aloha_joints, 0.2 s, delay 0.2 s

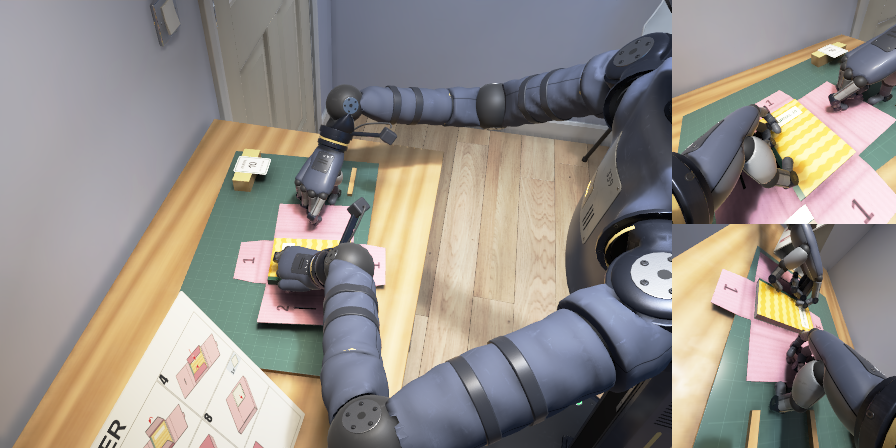R joints 45 27 -42 81 77 -75 -50, 563 -99 9, 2 6 -100, 16 99 6, 27, tips 16 18 106, 16 75 107, 6 43 74, -10 40 66, -22 39 60. L joints 76 42 -101 110 33 -46 100, 535 58 24, 0 -43 -90, -100 1 0, 26, tips 16 -19 106, 16 -75 108, 6 -43 74, -10 -40 66, -21 -39 60. Torso joints 688. Base. Camera 268 675 872, 23 -64 -73, -95 -32 -1
[1.323, 0.735, -1.764, 1.919, 0.581, -0.802, 1.741, 0.27, 0.016, -0.019, 0.106, 0.016, -0.075, 0.108, 0.006, -0.043, 0.074, -0.010, -0.040, 0.066, -0.021, -0.039, 0.060, 0.783, 0.476, -0.731, 1.415, 1.343, -1.306, -0.873, 0.28, 0.016, 0.018, 0.106, 0.016, 0.075, 0.107, 0.006, 0.043, 0.074, -0.010, 0.040, 0.066, -0.022, 0.039, 0.060, 0.688, 0.000, 0.000, 0.000]

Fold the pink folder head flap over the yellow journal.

[1.311, 0.732, -1.768, 1.912, 0.566, -0.798, 1.745, 0.29, 0.015, -0.017, 0.107, 0.016, -0.077, 0.108, 0.006, -0.043, 0.075, -0.010, -0.040, 0.066, -0.022, -0.039, 0.059, 0.784, 0.464, -0.737, 1.420, 1.339, -1.306, -0.859, 0.27, 0.016, 0.019, 0.107, 0.016, 0.075, 0.107, 0.006, 0.043, 0.075, -0.010, 0.040, 0.067, -0.021, 0.039, 0.060, 0.687, 0.000, 0.000, 0.000]
